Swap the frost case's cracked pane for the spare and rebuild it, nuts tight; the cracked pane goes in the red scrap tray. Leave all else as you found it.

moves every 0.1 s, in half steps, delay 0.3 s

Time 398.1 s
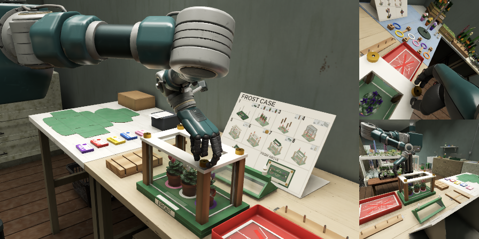C519 R516592437499600500578501437031t515524624i524569625m506570625r490540566l479539559e508514379

R498500499501390498500i500499500
R498500499501400498500t500502500
R501500498501412498500t500506499i499497499m500498499r500500499l500500499
R502502501502420501500t499503500i500497500m500497500r500500501l500501500
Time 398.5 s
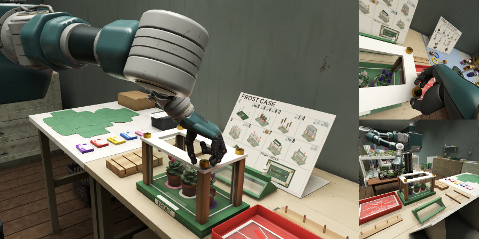C519 R515592437499600499598501518031t515524624i524569625m506570625r490540566l479539559e495516357

R502500501502450501500t499504500i500496500m500496500
Rr500500501l500500501
Rt500498500i500496500m500496500
Ri500496500m500496500
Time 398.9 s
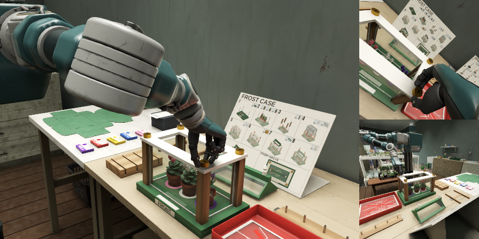C519 R515593437500600499569501573025t515527624i524567625m506568625r490540566l479539559e480518343

Ri500496500
Ri500495500m500496500
Ri499500500m500496500
Ri500499500m500501500
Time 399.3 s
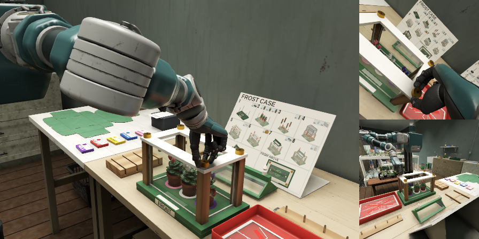C519 R516592437500600500567500575023t515526624i524562625m506564625r490540567l478539560e479518342

R496500499500506500500t500505499i499497499m500499499r500500499l500500499
R496500499500532500500t501509498i499495498m500497498r500500497l501500497
R497500501500560500500t500506499i499497499m500498499
R497498501500576500500i499496499m500497499r500500497
R497498501501590498500t501505499r500500497l501500497
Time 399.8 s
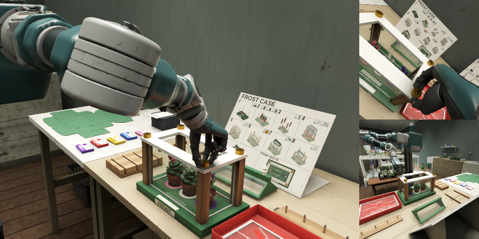C519 R516592437500600500568500573022t515526624i524561626m506563625r490540566l478539560e479518343

R499500502501604498500t501506499i499495499m500495499r500500497
R499498502502612501500t501506499m500495498r500500497
R497498501502614501500t501508498i499495498m500495498r500500497l500500498
R496500501500614500500t502509498m500494498l500500498e562500605
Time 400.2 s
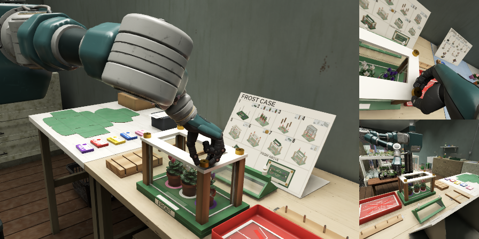C519 R516593437500600500598500518019t515528624i524560625m506563625r490540562l479539556e489517351

R494498500499614502500r500501497
R494498500499616502500l500501498
R494500500499616502500m500493497e524494561
R494498500501616503500i499494498r499501499e516482546
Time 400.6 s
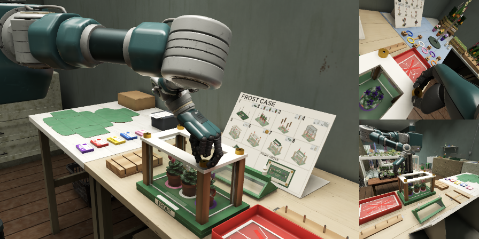C519 R517593437501600501579500438017t514529624i523560625m506563625r491540559l479539553e505517373

R493498502501616503500l500501499
R493498502501616503500m499493497r499501499
R493498502504616501500e498506493
R492498504504616501500
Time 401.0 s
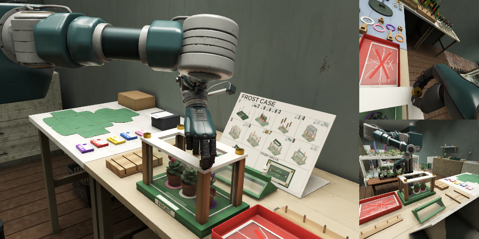C519 R517593436501600500504500400017t516529624i524560625m507563625r490541557l479540552e511516386

R492498504504616501500t499508498r500502499l500501500
R492500504504616501500
R494498504504616499500
R494498504504616499500t498509498i499496499m500496499
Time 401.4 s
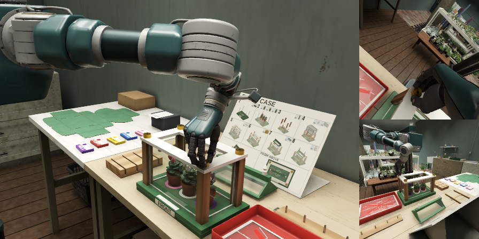C519 R516593436500600499427499432017t517529624i524560625m506562625r490542556l478541551e510517385

R496500505504616499500
R496498505503616499500
R496498505503610499500t499508498i500497499
R499498504502570501500t500503499i500499499m500499499
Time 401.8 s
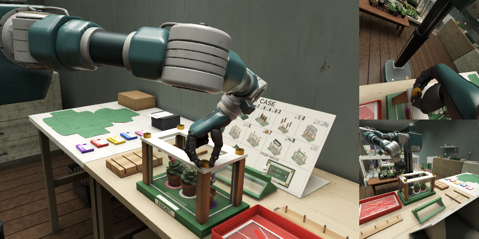C519 R516593436500600499401500512017t516528624i523559625m506561624r490543556l478542551e505519373

R499498504502518501500t501500500i500501500m500501500
R499498504500458500500t501499500i500502500
R497498501500410500500t501499500i500502500m500502500e542502558
R497498501500388500500t499498500i500503500m500503500
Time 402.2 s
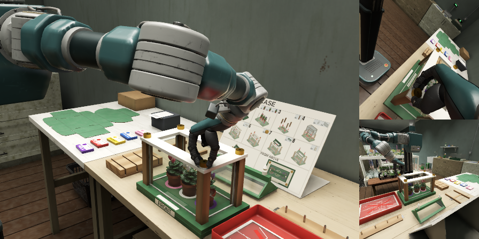C519 R515593436500600499427500568019t515527624i524559625m506562625r490543556l478542551e496519358

R499498502500384500500t498497499i500505500m500506500
R498498499498384499500t499497500i500508501r500499502l500500503e538502576
R497496497498384499500t499499500i500508500m500504500r500498506l501498505
R496496499498384499500t499501500i500505500r500498504l501497505
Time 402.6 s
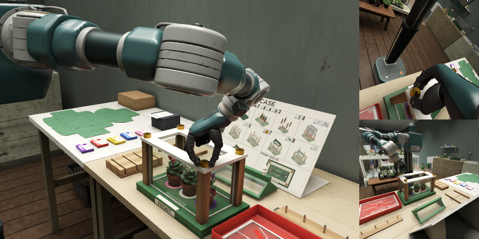C519 R516593437500600500401500511024t516525624i524563625m506564625r490543556l478542551e503519369

R496498499498384499500i500501500m500501501r500498506l501498505e518494548
R498498499496382499500t500501500r500499505l500500503
R498496499496384499500l500500502e510474527
R497498501498386499500l500500502
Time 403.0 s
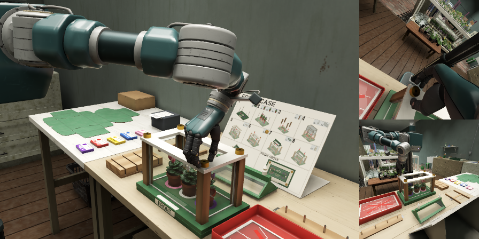C519 R516593437500600501427501432032t515523624i524571625m506569625r490541561l479539556e509519382

R498498499498386499500r500500501
R498498499498386499500r500500501e492486474
R498498499498388499500
R498498499499388497500
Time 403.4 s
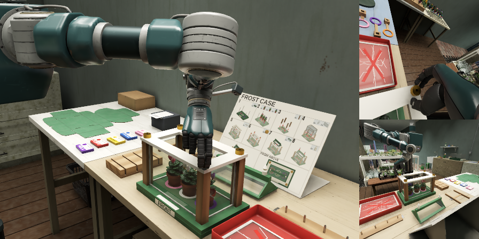C519 R516593437500600501506501400031t515524624i524570625m506569626r490540565l478539559e511515387

R498500499499386497500
R497498501498386499500
R497498501500388500500
R498500499500390500500
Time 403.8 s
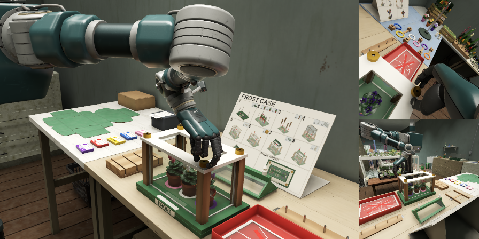C519 R516593436500600500579501439031t515524624i524570625m506569626r490540566l478539560e508513379

R499502497501390498500t500501500i500498500m500498500
R498502499501400498500t500502500m500498499
R499500497500412500500t500506499i500497499m500496499r500500498l501500498
R501500498500424500500t500502500i500496500m500497500r500501500l501500500
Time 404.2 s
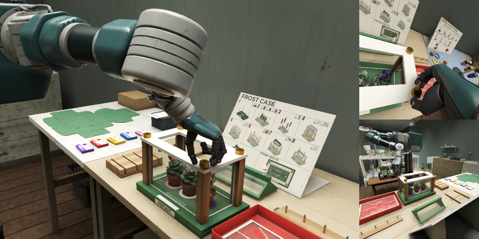C519 R515593436499600499598501519031t515524624i524570625m506569626r490540566l478539560e494516356

R502498501503454499500t500503500i500495500m500501500r500500501
Rm500501500r500500501
Rt500503501i500495500
Rt500503500i500495500
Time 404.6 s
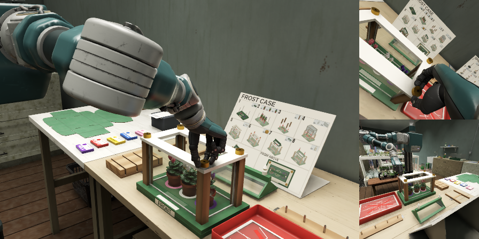C519 R516593436500600499569501573024t515527624i524566625m506566625r490540565l479539559e480518343

Rt500499500i500495500
Rt500503499i499499499m500498500
Rt500507498i499498498m500497499r500500497l500500497
hold
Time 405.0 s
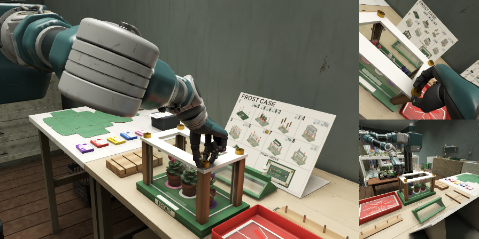C519 R516593436500600500567500574021t515529625i524562626m506568625r490540566l479539560e479518342

R498500499i500497499m500498499r500500497
Ri499496500r500500497l501500498
Rt500507498i499495499m500498499r500500497l501501498
Rt501508498m500497499l501501498
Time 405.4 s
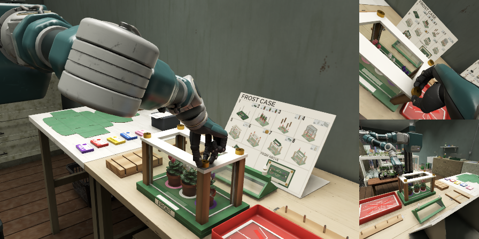C519 R516593436500600500567500574019t515530624i524562625m506565624r490540563l479539557e479518342

Rt501510498i499494498r500500497l500500498
R498500499t501511497m500497499l500500498
R498500499500518500500i499493498r500501497l500500498
R498500499500548500500m500497499l500501498
R499500502500568500500m500496499
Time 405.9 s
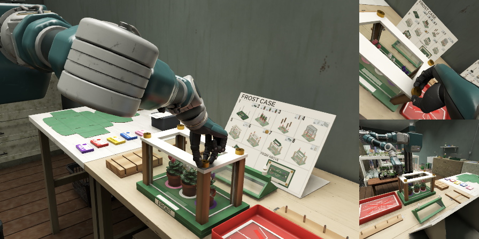C519 R516593436500600500567500574018t516530624i524562625m506564624r490540560l479540554e478518342

R500500500500582500500t500506499i499495499m500498500r499501499l500501499
R500500500500594500500l500501499
R499500502500604500500t500509498i499494498m500497499r500501499
R497500501500612500500t501511497r500501499
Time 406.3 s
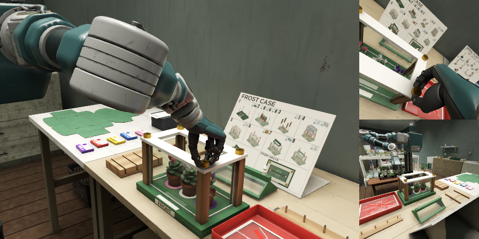C519 R516593436500600500586500551018t515531624i524562625m506565624r490541557l479541552e483518345

R496500501500614500500t502512497m499496499
R496500501500614500500r500501499e556500599
R496500499500616500500
R496500499499616502500i498494498e527506564
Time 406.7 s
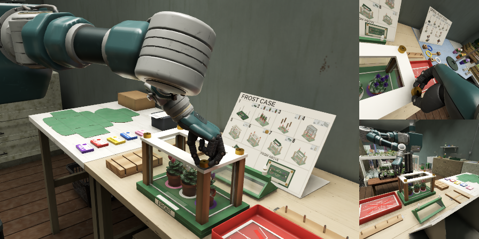C519 R516593436499600501598501478018t514530624i524561625m507564624r490542556l478542551e500516364

R494500498499614502500e520494553
R494500500499614502500e515484539
R494500500502616501500
R494500500502614501500
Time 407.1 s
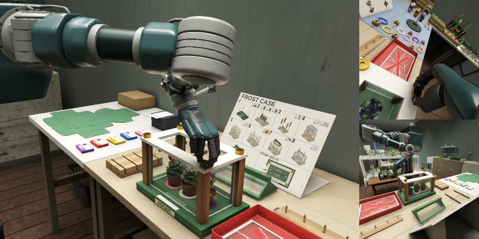C519 R516593436500600500547500412018t514530624i524561625m506565625r490543556l478542551e509517382

R494500500502614501500e496506486
R494500500502614501500
R494500500502614501500
R494500500502614501500
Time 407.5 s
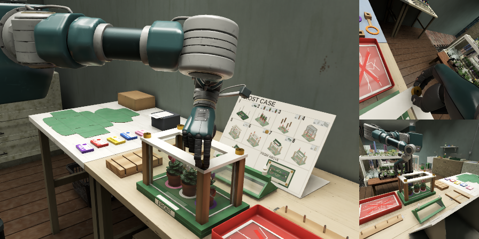C519 R516593436501600500473500404018t516531624i524562625m506564625r490543556l478542551e511517387

R493500502502614501500
R493500502502614501500
R496500501503614499500
R496500501503614499500
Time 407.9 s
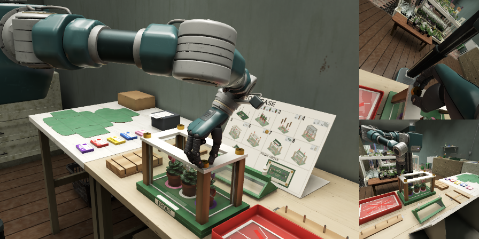C519 R516593436500600500405500468018t516530624i524562625m506564625r490543556l478542551e508518379

R495500503503596499500t500507498i500496499m500499499
R495500503502550501500t500501500i500499500m500499500
R497500503500494500500t501499500i500501500m500501500
R497498503500436500500t502499500i500503500m500501500
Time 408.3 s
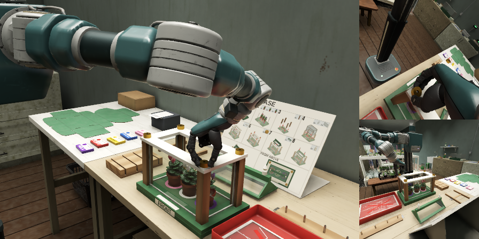C519 R516593436500600499414500551018t516530624i524561625m506564625r490543556l478542551e499518362

R497498501501398498500t501499500i500503500m500503500e547502568
R497498501501386498500t500499500i500503500m500503500
R497498501498384499500t498497499i500506500m500504500r500499502l500499502
R496498499498382499500i500505500r500499504l501497503e535500573
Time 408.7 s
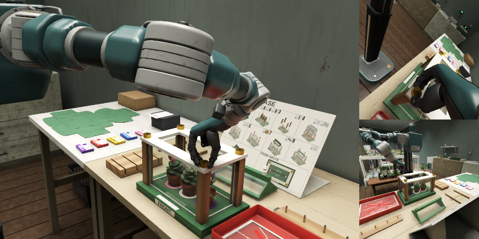C519 R516593436500600500415500552021t516527625i524562625m506564625r490543556l478542551e499519362

R496498499498382499500t499498500m501502501r500497505l501498505
R496496499498384499500r500499506l500499503
R496498499498384499500l500500502e515492543
R498498499498384499500r500500504l500500502
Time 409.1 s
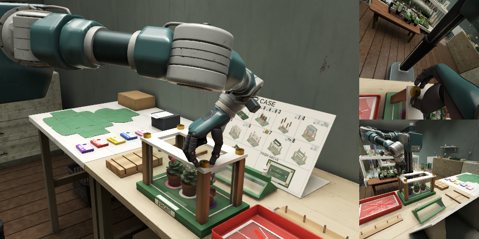C519 R516593437500600501405500470029t516524624i524568625m506568625r490542558l478540553e507519378

R499498502499384497500e508476520
R498498499497386497500r500500502l500500502
R497496501499386497500l500500502e496480488
R496498499498386499500
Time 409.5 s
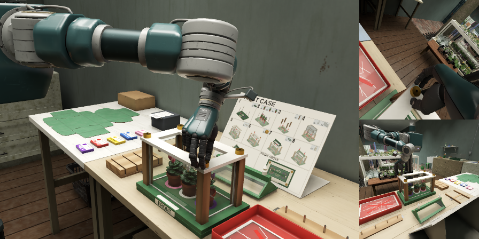C519 R516593436499600501461501408031t515524625i524569625m507569625r490540564l478539556e511517386

R496498499498386499500
R498500499498388499500l501500501
R497498501499388497500
R497500501500386500500e439518387
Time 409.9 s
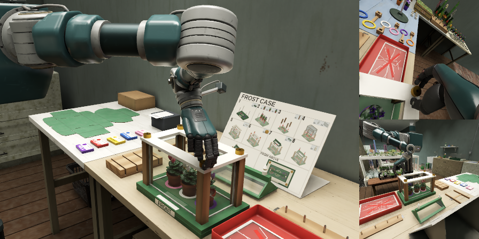C519 R516593436500600501545501411031t515524625i524569625m507569625r490540566l478539559e510513384

R498500499500388500500
R499500497501390498500
R498500499501394498500t500501500m500499500
R500500500501404498500t500506499i500498500m500497499l500500499
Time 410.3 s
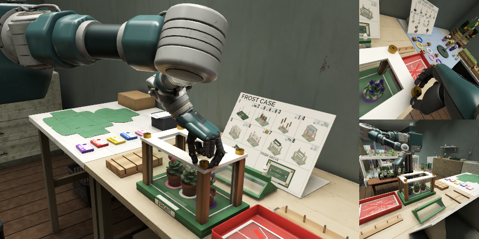C519 R516593436499600500597501476031t515524625i524569625m507569625r490540566l479539560e501514366

R500500500500414500500t500502500m500498500l499500500
R502500501502434501500t500504499m500498499l500500499
Rt500507498i499497499m500496499r500500498l500500498
Rt501512497i499495499m499494498r500500497
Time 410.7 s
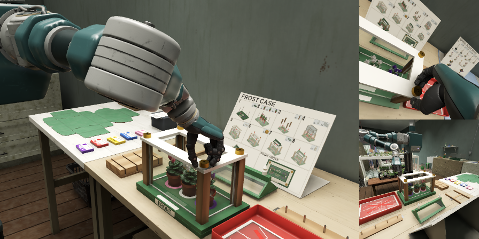C519 R515593436500600499586501552029t515525624i524569625m507568625r490540566l479539559e483518346

R498498499500500500500l501501497
Rr500500497
Ri500497499m500496499r500500497l501501498
Rt500509498m500495499l500500498
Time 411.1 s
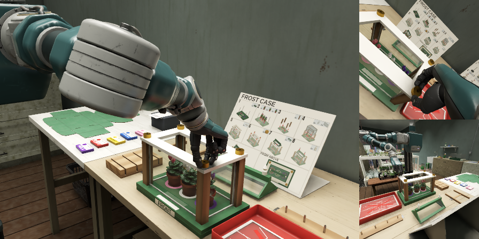C519 R516593436500600500567500574020t515530623i523565624m506565624r490540564l479539558e479519342

R497500501500514500500i500496499r500500497l500500498
R497500501500544500500l500500498
R497498503501568498500t500510498r500501497l500501498
R499498504501582498500i499496499m500495498l500501498
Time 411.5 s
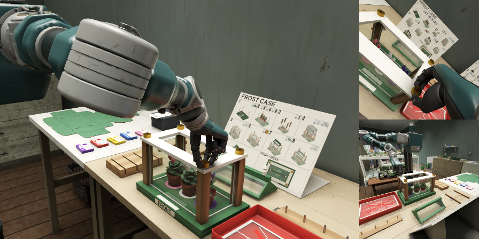C519 R516593436499600500567500574019t516531624i523564624m506564625r490540561l479540555e478519342

R499498504500594500500i499495499
R499500504500602500500t502510497m500494498r499501499l500501499
R499500504500610500500
R497498503500614500500
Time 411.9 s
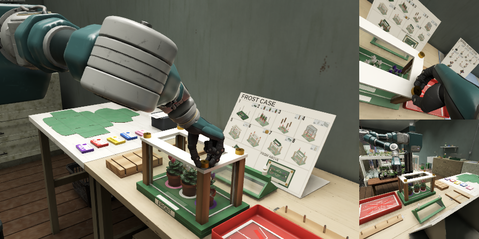C519 R516593436500600500592500538018t514531624i524564624m506564625r491541558l479541552e486518348

R497498503500614500500t503511497r500501499e558500604
R497498503500614500500
R497498503499616502500
R497500503499616502500e521494556
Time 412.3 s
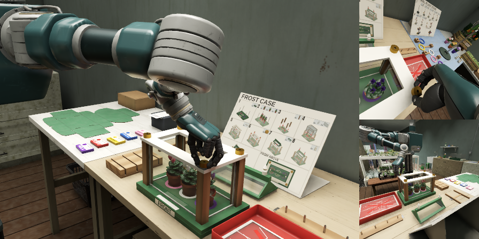C519 R516593436500600501592501460018t514531624i524563625m506564625r490542557l478542551e503517369

R495500503501616503500e515482543
R495498503501616503500
R497498501501616503500
R497500501502614501500e496506486
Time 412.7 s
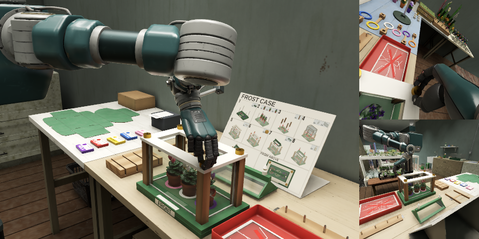C519 R516593436501600500529500404018t514531624i524564625m506564625r490543556l478542551e510517385

R496500501502614501500
R496498501502614501500
R496500501502614501500
R496500501502614501500
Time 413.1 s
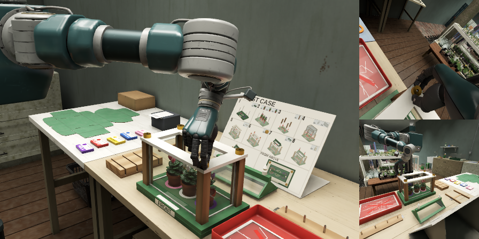C519 R516593436500600500446500416018t515532624i524564625m506564625r490543556l478542551e511517387

R496500501502614501500
R494500500500614500500
R494500500501612498500
R496500501503598499500t500507498i499497499m500498499
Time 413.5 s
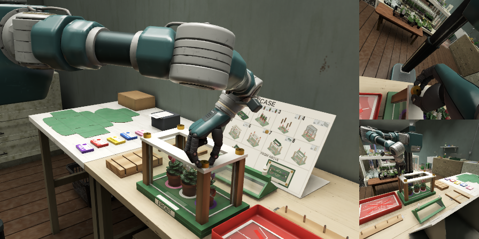C519 R517593436500600500401500486018t516531624i524564625m506563625r490543556l478542551e507519376

R496498501502554501500t500502500i500499500m500499500
R496498501500500500500t501500500i500501500m500501500
R495498503500442500500t501499500i500502500m500501500
R495498503500402500500t501499500i500503500m500502500e545500566
